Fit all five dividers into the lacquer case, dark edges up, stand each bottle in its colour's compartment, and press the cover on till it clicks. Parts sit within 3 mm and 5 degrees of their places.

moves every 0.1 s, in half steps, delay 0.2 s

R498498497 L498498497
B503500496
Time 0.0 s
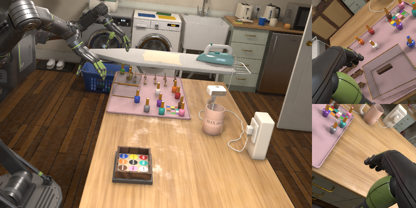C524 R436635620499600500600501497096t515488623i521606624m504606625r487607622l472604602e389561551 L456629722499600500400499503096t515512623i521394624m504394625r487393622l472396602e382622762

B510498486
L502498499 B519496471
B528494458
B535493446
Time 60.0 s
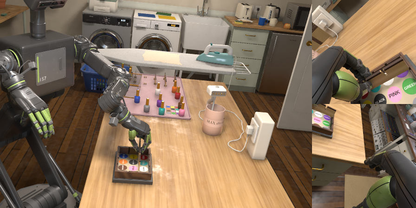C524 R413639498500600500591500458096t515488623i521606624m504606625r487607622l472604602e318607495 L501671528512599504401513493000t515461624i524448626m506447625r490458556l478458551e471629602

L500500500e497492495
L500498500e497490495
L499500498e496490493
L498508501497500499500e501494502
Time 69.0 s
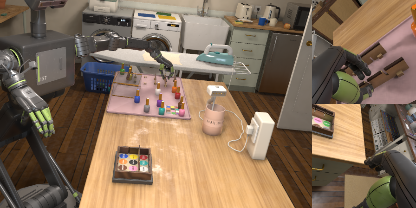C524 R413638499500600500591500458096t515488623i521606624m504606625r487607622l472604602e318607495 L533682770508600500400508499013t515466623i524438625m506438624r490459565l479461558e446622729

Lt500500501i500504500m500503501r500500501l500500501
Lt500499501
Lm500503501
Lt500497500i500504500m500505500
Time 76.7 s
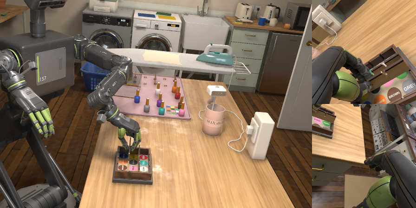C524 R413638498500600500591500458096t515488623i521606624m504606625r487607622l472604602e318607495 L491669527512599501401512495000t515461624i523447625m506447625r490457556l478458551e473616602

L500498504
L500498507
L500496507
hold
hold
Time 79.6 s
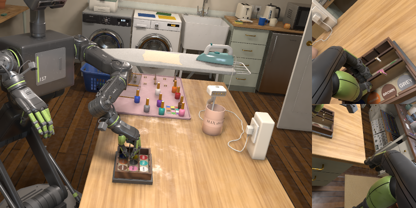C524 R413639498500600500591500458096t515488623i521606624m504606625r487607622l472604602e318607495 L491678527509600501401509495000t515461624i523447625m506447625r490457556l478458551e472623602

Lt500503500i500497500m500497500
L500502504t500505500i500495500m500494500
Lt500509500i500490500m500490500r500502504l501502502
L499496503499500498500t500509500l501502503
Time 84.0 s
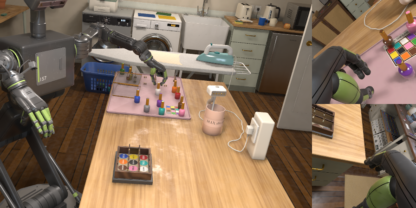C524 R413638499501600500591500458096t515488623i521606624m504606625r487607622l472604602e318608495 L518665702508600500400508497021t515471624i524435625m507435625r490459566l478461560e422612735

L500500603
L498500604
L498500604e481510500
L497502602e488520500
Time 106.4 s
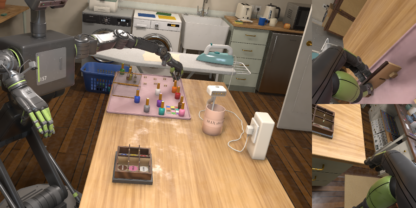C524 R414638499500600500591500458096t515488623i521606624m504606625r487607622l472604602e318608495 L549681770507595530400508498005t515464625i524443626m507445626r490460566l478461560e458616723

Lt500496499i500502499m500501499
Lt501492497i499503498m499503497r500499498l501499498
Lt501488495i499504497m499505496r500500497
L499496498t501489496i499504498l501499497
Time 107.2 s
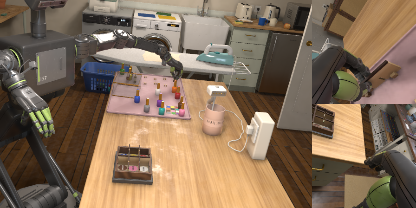C524 R414638499500600500591500458096t515488623i521606624m504606625r487607622l472604602e318608495 L549679770507595530400508499000t515461624i523447625m507447625r490460561l479461556e457616724

L499470498
L498474497r500499497l500499498
hold
L499494498
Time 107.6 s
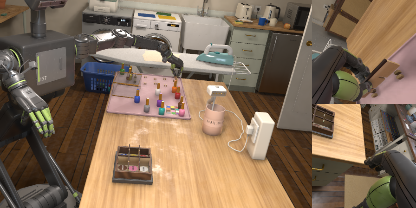C524 R414638499500600500591500458096t515488623i521606624m504606625r487607622l472604602e318608495 L549674770507595530400508499000t516461624i524446625m507447625r490460559l479460554e455615725

Lr500499498l500499498
hold
L499494498
L499484498r499498499
L498468494500502500500
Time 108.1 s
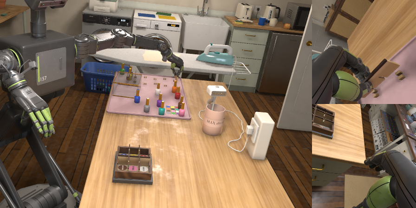C524 R414638499500600500591500458096t515488623i521606624m504606625r487607622l472604602e318608495 L549674770507595530400508498000t516461624i524446625m507447625r490459556l478459551e455615725

L495446482500504500500
L491430468500506500500
L485432443500512500500
L477446417501516502500e449494524
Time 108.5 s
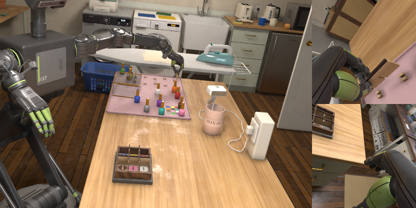C524 R414638499500600500591500458096t515488623i521606624m504606625r487607622l472604602e318608495 L548664767508595529400508501000t516461624i524446625m507447625r490457556l478459551e451613727

L475468402501518502500e449502521
L475488395500520500500e458500516
L474498393500522500500
L473500391498522501500
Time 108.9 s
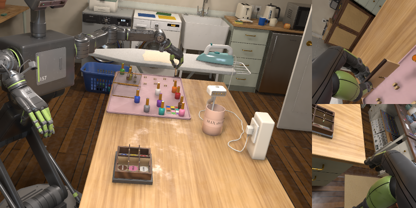C524 R413638499500600500591500458096t515488623i521606624m504606625r487607622l472604602e318608495 L544656750511595529401508513000t516461624i524446625m507447625r490457556l478459551e439612732

L474500393498522501500
L473502391498522501500
L474502393500520500500
L474500393501520502500e500500500
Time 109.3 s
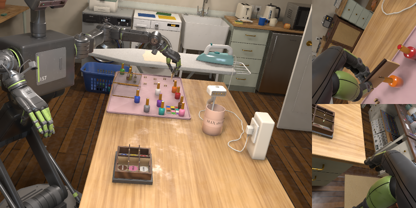C524 R413638499500600500591500458096t515488623i521606624m504606625r487607622l472604602e318608495 L538656724517595527405508530000t516461624i524446625m507447625r490457556l478459551e434611733

L475498395499522503500e504506500
L475498395498522501500e511506498
L474500393500522500500
L473500396500520500500
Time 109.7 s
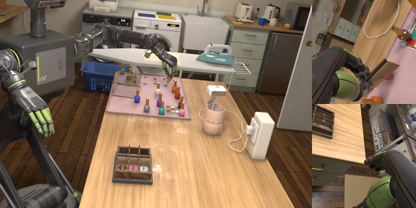C524 R413638499500600500591500458096t515488623i521606624m504606625r487607622l472604602e318607495 L533656700521595525411508545000t516461624i524446625m507447625r490457556l478459551e434611733

L473500396498520501500
L475498395498522501500
L474498398501522502500
L474500398501520502500e547510484
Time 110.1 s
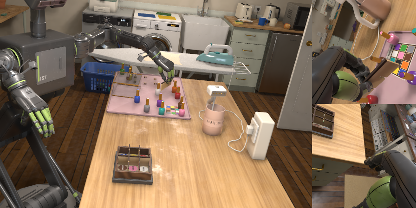C524 R413638498500600500591500458096t515488623i521606624m504606625r487607622l472604602e318607495 L527656677524595521420508559000t516461624i524446625m507447625r490457556l478459551e440611732

L475500395500520500500
L473498396500522500500
L473498396500522500500
L473500396500520500500
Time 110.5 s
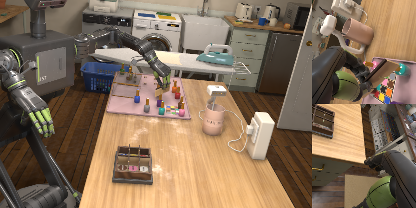C524 R413638498500600500591500458096t515488623i521606624m504606625r487607622l472604602e318608495 L523656657527595518428507569000t516461624i524446625m507447625r490457556l478459551e452612727

L474498398500520500500
L475498399500522500500
L474498398500522500500
L474498398500520500500t500489496i499503499
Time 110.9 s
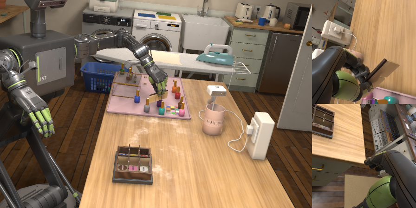C524 R414638498500600500591500458096t515488623i521606624m504606625r487607622l472604602e318608495 L517656633529595514440507580000t516461624i524446625m507447625r490457556l478459551e466614717

L474498398499520498500e565502427
L474498398499522498500
L474496400500522500500
L474498400500520500500
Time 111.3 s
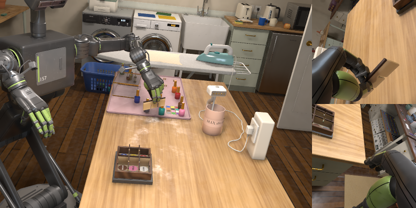C524 R414638498500600500591500458096t515488623i521606624m504606625r487607622l472604602e318608495 L511656607532594508456507590000t516461624i523446625m507447625r490457556l478459551e481615701

L473498399499520498500
L473498399499522498500
L473498399500522500500e530498409
L474500398500520500500
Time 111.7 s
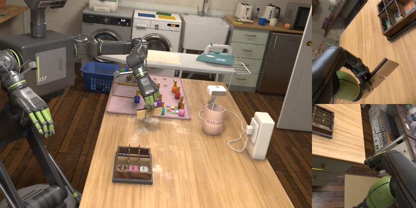C524 R414638498500600500591500458096t515488623i521606624m504606625r487607622l472604602e318608495 L506656584533594504471506595000t515461624i523446625m507447625r490457556l478459551e490617681

L475500399499520498500
L475504402499522498500
L474506400499522498500
L473512403499520498500e498502408
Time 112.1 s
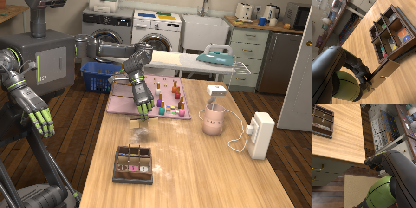C524 R414639498500600500591500458096t515488623i521606624m504606625r487607622l472604602e318607495 L501657564533594500484506599000t515461624i523446625m507447625r490457556l478459551e494617660

L477520413499518498500
L481524427497516499500
L488526455498510501500
L496524483
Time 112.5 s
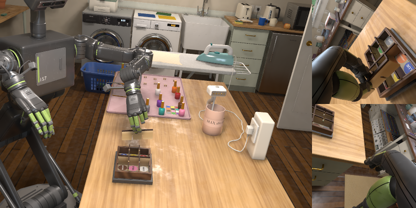C524 R413639498500600500591500458096t515488623i521606624m504606625r487607622l472604602e318608495 L495662540533594495501505600000t515461624i523446625m507447625r490457556l478459551e493619642

L501512497
hold
L499498503
hold
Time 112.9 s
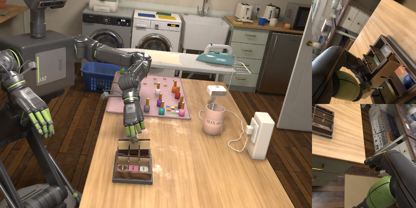C524 R414638498500600500591500458096t515488623i521606624m504606625r487607622l472604602e318608495 L495665538533594494502506600000t515461624i523446625m507447625r490457556l478459551e492621640

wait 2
L500498504t499490497i500504499m499507497
L500498507
L500498507
hold
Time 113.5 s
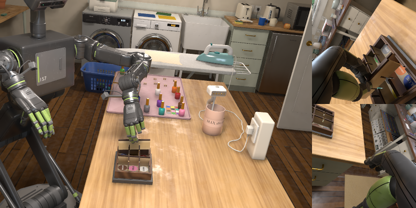C524 R413639498500600500591500458096t515488623i521606624m504606625r487607622l472604602e318608495 L495665538533594494502506600000t515461624i524446626m507447625r490457556l478459551e493621640

hold
L499498503500502500500
L502496499501504502500
L504496495501506502500
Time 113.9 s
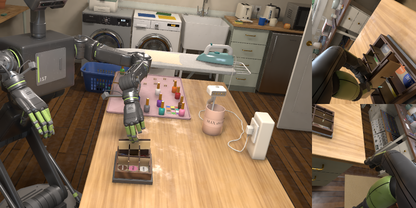C524 R413639498500600500591500458096t515488623i521606624m504606625r487607622l472604602e318608495 L495666538532594494503505600000t515461624i524446626m507447625r490457556l478459551e493621640

L502498496501504502500
L501502502
L500508504
L500514504
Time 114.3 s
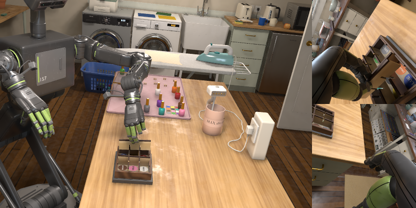C524 R413639498500600500591500458096t515488623i521606624m504606625r487607622l472604602e318608495 L496666537531595494505505600000t515461624i524446626m507447625r490457556l478459551e492621639

L499510503
hold
hold
hold
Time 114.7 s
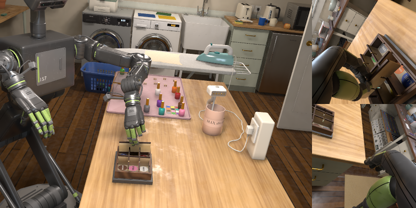C524 R414639498500600500591500458096t515488623i521606624m504606625r487607622l472604602e318608495 L496668537531595494505505600000t515461624i524446626m507447625r490457556l478459551e492622640

L499506503
L499512503
L499508503
L497500502
L495500503
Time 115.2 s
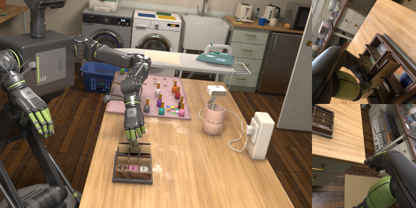C524 R414639498500600500591500458096t515488623i521606624m504606625r487607622l472604602e318608495 L496670537531595494505505600000t515461624i524446626m507447625r490457556l478459551e492623640

L495502503501502502500t501490496i499503499m499507496
L499504503500502504500
L501506502499500506500
L504508502499500506500
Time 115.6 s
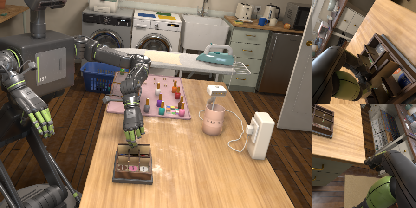C524 R413638498500600500591500458096t515488623i521606624m504606625r487607622l472604602e318608495 L495671537530595494506504600000t515461624i524446626m507448625r490457556l478459551e492624639

L504508502499500506500
L502506503
hold
hold
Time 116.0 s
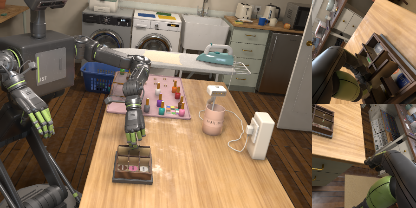C524 R414639498500600500591500458096t515488623i521606624m504606625r487607622l472604602e318608495 L496673537526596494506505600000t515462624i524446626m507448625r490457556l478459551e492625640

hold
L501506502
L501514502
L499518503
L499516503t500492498i500502499m499505497
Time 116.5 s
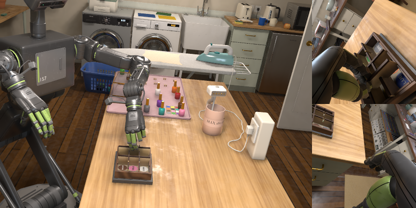C524 R413638498501600500591500458096t515488623i521606624m504606625r487607622l472604602e318608495 L496675537526596494506505600000t515462624i524446626m507448625r490457556l478459551e492626640

L499510503t500497499i500501500m500502499
Lt500501500i500499500m500499500
Lt500503500i500497500m500497500
Lt500505500i500495500m500495500
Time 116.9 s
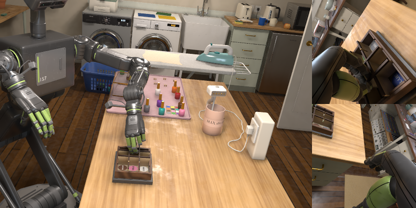C524 R413638498500600500591500458096t515488623i521606624m504606625r487607622l472604602e318608495 L496678537526596494506505600001t515462624i524446626m507447625r490457556l478459551e492628640

Lt500510500i500490500m500488500r500502504l500500503
Lt500507500i500492500m500490500r500501504l500501503
Lt500503500m500494500r500502507l501502506
Lr500500504
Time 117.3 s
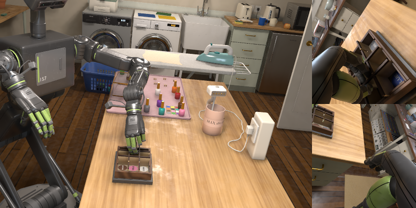C524 R414639498500600500591500458096t515488623i521606624m504606625r487607622l472604602e318608495 L496678537526596494506505600019t515471624i524437626m507437625r490458559l478459553e492628640

Lr500500504l500500503
L500496504r500500502l500500502
L500486504m499500500r500500502
L499474503e502482496
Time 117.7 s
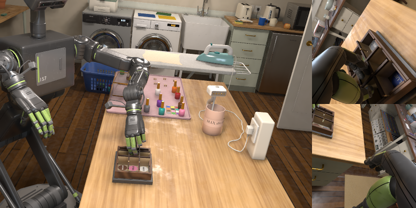C524 R413638498500600500591500458096t515488623i521606624m504606625r487607622l472604602e318608495 L496678537526596494506505600020t515470624i524435626m507436625r490459563l478460557e492628640

L498462501r500500501l501500501e503474493
L499454503r500501501
L499458503
L499468503r500501501
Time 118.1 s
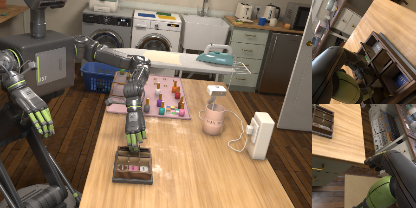C524 R413639498500600500591500458096t515488623i521606624m504606625r487607622l472604602e318608495 L496670537526596494506505600020t515470624i524435626m506436625r490459565l479461559e492623640

hold
L499494503
hold
L499496503
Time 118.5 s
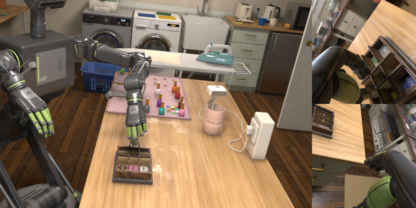C524 R414639498500600500591500458096t515488623i521606624m504606625r487607622l472604602e318608495 L496666537526596494506505600020t515470624i524435626m506436625r490460566l479460559e493621640

hold
hold
B502497505
B507487519
B515475537
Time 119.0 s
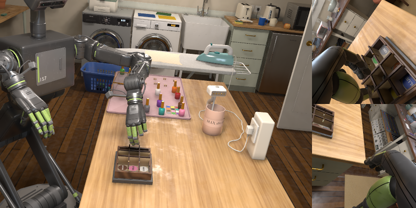C524 R415638498501600500591499459096t515488623i521606624m504606625r487607622l472604602e318608494 L497666538527596494504505600020t515470624i524435626m506436625r490460566l479460559e492621640

L500502493 B521467550
B522465553
B520468548
B514478534
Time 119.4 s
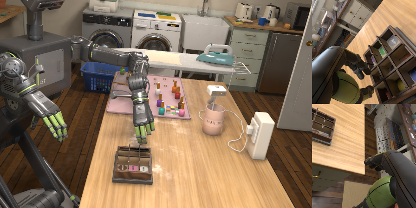C524 R430639488501600500596500471096t515488623i521606624m504606625r487607622l472604602e335608472 L506666539527596497492505600020t515470624i524435626m506436625r490460566l479460559e488621640

B505491514
hold
hold
hold
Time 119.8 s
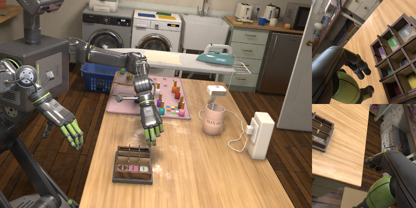C524 R437639485500600500597500477096t515488623i521606624m504606625r487607622l472604602e344607463 L510666540527596499485505599020t515470624i524435626m506436625r490460566l479460559e486621641

hold
hold
hold
hold
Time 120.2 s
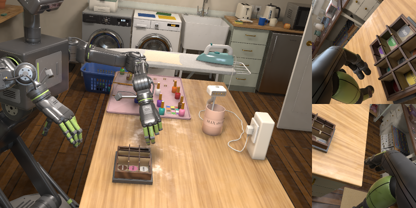C524 R437639485500600501597500477096t515488623i521606624m504606625r487607622l472604602e344608463 L510667540527596499486505599020t515470624i524435626m506436625r490460566l479460559e486621640

hold
hold
L498486504t500503500i500498500m500497500
L498472511500498500500
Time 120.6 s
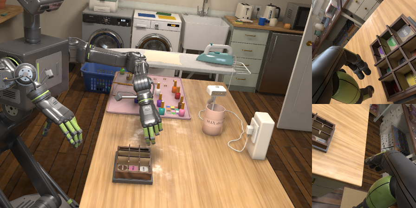C524 R437638486500600500597500477096t515488623i521606624m504606625r487607622l472604602e344608463 L510666541527596499486505599020t515470624i524435626m506436625r490460566l479460559e486621641

L495458537498494501500
L491454563498490501500
L488460589499486503500
L487470601498482504500
